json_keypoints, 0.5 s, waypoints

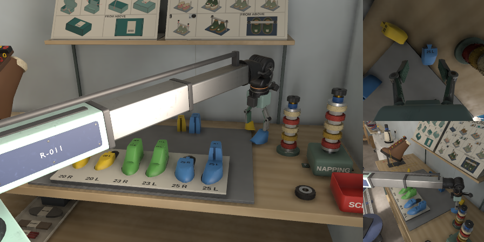R 999 -12 74, 13 8 -99, -3 -100 -9, 69. Base. Camera 38 -641 532, 63 68 -37, 73 -68 -2
{"arm": {"points": [983.3, -22.2, 192.3, 1000.7, 32.3, 77.8, 998.0, -56.5, 69.8]}, "base": [0.0, 0.0, 0.000]}

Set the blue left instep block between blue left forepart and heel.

{"arm": {"points": [947.0, -43.8, 175.9, 991.3, 11.9, 70.1, 988.6, -73.6, 59.1]}}
